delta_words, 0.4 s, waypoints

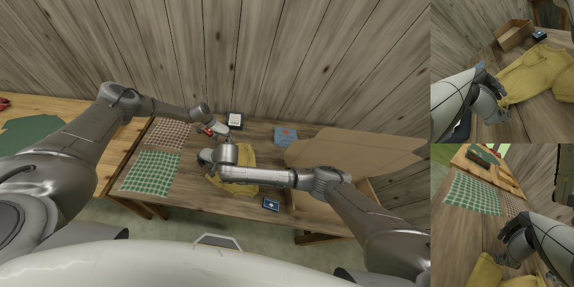R -46 642 356, 0 100 0, -76 0 65, 32, tips 15 27 134, 25 75 135, 6 75 136, -12 75 132. L 38 647 510, 1 100 -1, -99 1 12, 32, tips 15 -26 134, 25 -75 135, 7 -75 136, -12 -75 131. Base. Head 9 52. Camera 734, 0 79 62, 100 0 0

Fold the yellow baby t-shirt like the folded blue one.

R right 17 down 40 near 2 cw 2 open 1t500501500i500500500m500500500r500500500 L right 26 down 36 near 20 tipaway 1 cw 2 open 1t500500500i500500500m500499500r500499500 B500500500
